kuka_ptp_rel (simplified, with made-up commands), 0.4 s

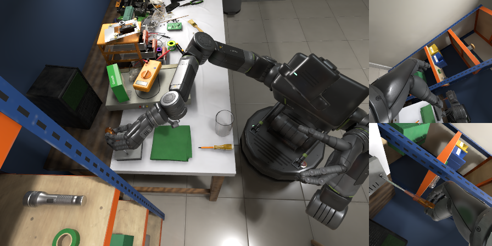R joints -24 144 64 75 47 -50 -13, 843 -335 946, 61 -77 -18, 77 63 -10, 15, tips 15 30 124, 22 59 125, 4 60 124, -12 59 121, -28 57 110. L joints 109 9 -11 136 27 -116 122, 529 100 1048, 57 -82 5, -82 -57 8, 96, tips 15 12 123, 21 -106 124, 4 -106 125, -13 -107 122, -28 -104 102. Torso joints 6. Camera 847 72 1530, -30 -42 -86, -74 67 -7

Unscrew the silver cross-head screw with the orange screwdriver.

R: PTP_REL {A1 1.02, A2 -8.99, A3 0.14, A4 1.09, A5 22.37, A6 20.64, A7 -28.73}
R: GRIP(0.2)
L: PTP_REL {A1 -0.24, A2 0.06, A3 0.04, A4 -0.03, A5 -0.01, A6 0.19, A7 -0.07}
